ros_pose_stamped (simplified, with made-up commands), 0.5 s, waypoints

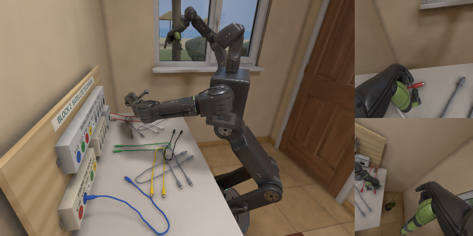R 431 -273 456, 0 0 -100, 100 0 0, 72, tips 15 -12 123, 15 105 124, 6 44 75, -10 40 66, -21 39 60. L 557 -85 27, -36 -35 -87, -70 71 0, 10, tips 18 -29 106, 17 -65 108, 6 -44 74, -10 -40 66, -21 -39 60. Base. Camera -17 920 574, 29 -85 -45, -94 -33 3
right_pose: {position: {x: 0.4314, y: -0.2732, z: 0.4564}, orientation: {x: -0.707, y: -0.707, z: 0.000, w: 0.001}}
right_gripper: {position: 0.0718}
right_thumb: {thumb_x: 0.0151, thumb_y: -0.0123, thumb_z: 0.1230}
right_index: {index_x: 0.0152, index_y: 0.1054, index_z: 0.1237}
right_middle: {middle_x: 0.0060, middle_y: 0.0435, middle_z: 0.0747}
right_ring: {ring_x: -0.0100, ring_y: 0.0397, ring_z: 0.0663}
right_little: {little_x: -0.0212, little_y: 0.0388, little_z: 0.0597}
left_pose: {position: {x: 0.5565, y: -0.0850, z: 0.0275}, orientation: {x: 0.368, y: -0.893, z: 0.097, w: 0.241}}
left_gripper: {position: 0.0102}
left_thumb: {thumb_x: 0.0177, thumb_y: -0.0291, thumb_z: 0.1060}
left_index: {index_x: 0.0174, index_y: -0.0650, index_z: 0.1078}
left_middle: {middle_x: 0.0060, middle_y: -0.0437, middle_z: 0.0737}
left_ring: {ring_x: -0.0098, ring_y: -0.0399, ring_z: 0.0660}
left_little: {little_x: -0.0215, little_y: -0.0387, little_z: 0.0600}
base: {forward: 0.0000, left: 0.0000, turn_left: 0.000}

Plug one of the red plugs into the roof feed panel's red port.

right_pose: {position: {x: 0.4316, y: -0.2738, z: 0.4562}, orientation: {x: -0.707, y: -0.707, z: 0.000, w: 0.001}}
right_thumb: {thumb_x: 0.0149, thumb_y: -0.0120, thumb_z: 0.1231}
right_index: {index_x: 0.0150, index_y: 0.1056, index_z: 0.1242}
right_middle: {middle_x: 0.0059, middle_y: 0.0435, middle_z: 0.0746}
right_ring: {ring_x: -0.0100, ring_y: 0.0404, ring_z: 0.0659}
right_little: {little_x: -0.0205, little_y: 0.0386, little_z: 0.0600}
left_pose: {position: {x: 0.5566, y: -0.0947, z: -0.0002}, orientation: {x: 0.353, y: -0.899, z: 0.092, w: 0.243}}
left_gripper: {position: 0.0104}
left_index: {index_x: 0.0173, index_y: -0.0649, index_z: 0.1079}
left_middle: {middle_x: 0.0060, middle_y: -0.0437, middle_z: 0.0742}
left_ring: {ring_x: -0.0098, ring_y: -0.0399, ring_z: 0.0658}
left_little: {little_x: -0.0213, little_y: -0.0386, little_z: 0.0600}
base: {forward: 0.0000, left: 0.0001, turn_left: 0.000}
